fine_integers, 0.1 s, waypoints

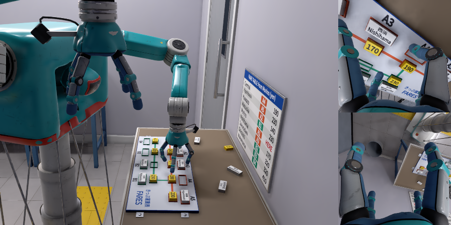R 365 -332 1281, 0 -1 -100, 23 97 -1, 126, tips 0 -73 123, 72 0 123, 0 72 123, -72 0 123. L 408 170 884, 0 0 -100, 100 5 0, 72, tips 0 42 123, 93 0 111, 0 -43 123, -94 0 111. Base. Camera 585 -776 1435, -20 91 -35, 97 23 3
36539,-33187,128104,3632,31194,-104,12610,0,-7258,12321,7240,0,12327,0,7239,12327,-7240,0,12327,40771,17023,88404,21586,22801,54,7157,0,4246,12342,9342,0,11104,0,-4251,12316,-9355,0,11092,0,0,0

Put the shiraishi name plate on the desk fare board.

35862,-32762,128376,3485,31192,-25,12610,0,-7253,12323,7235,0,12329,0,7235,12329,-7235,0,12329,40345,17268,88517,21473,22894,22,7185,0,4310,12345,9613,0,10850,0,-4282,12317,-9618,0,10845,261,653,-1313
